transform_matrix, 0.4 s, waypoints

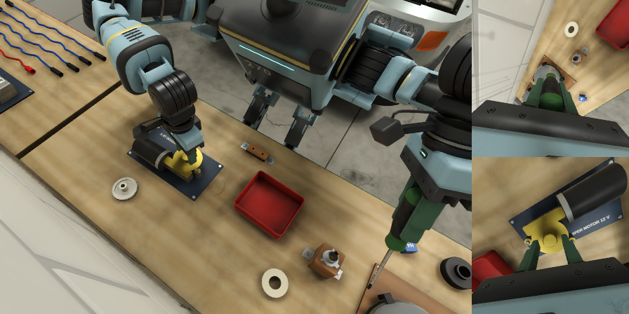R 488 -32 922, 0 -1 -100, -27 -96 1, 43. L 488 407 1142, 43 20 -88, -83 -28 -48, 29. Base. Camera 726 269 1494, -45 -28 -85, -57 82 3
right matrix: 0.964 -0.265 0.001 0.488 -0.265 -0.964 -0.008 -0.032 0.003 0.008 -1.000 0.922; gripper: 0.043
left matrix: 0.347 -0.833 0.432 0.488 -0.937 -0.284 0.205 0.407 -0.048 -0.476 -0.878 1.142; gripper: 0.029
base: 0.000 0.000 0.000

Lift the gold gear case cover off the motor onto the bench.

right matrix: 0.964 -0.265 0.003 0.489 -0.265 -0.964 -0.008 -0.032 0.005 0.007 -1.000 0.911
left matrix: 0.346 -0.832 0.433 0.489 -0.937 -0.283 0.205 0.406 -0.048 -0.477 -0.878 1.142; gripper: 0.000
